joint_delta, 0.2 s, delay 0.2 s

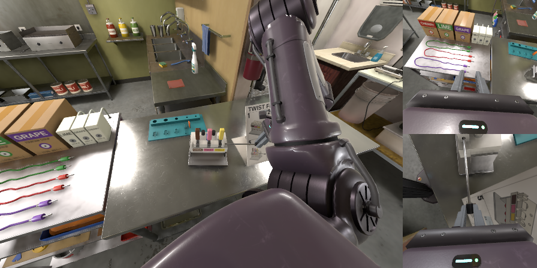R joints 131 21 109 116 63 23 -94, 272 -497 152, 19 25 -95, 80 -60 0, 15. L joints 106 111 -65 124 -76 17 -82, 416 425 409, 74 -19 -65, -25 -97 0, 26. Torso joints 820. Base. Head -37 47. Camera 117 -48 641, 54 -41 -73, -60 -80 0

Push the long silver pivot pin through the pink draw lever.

R498461525521493489521485 B500500500
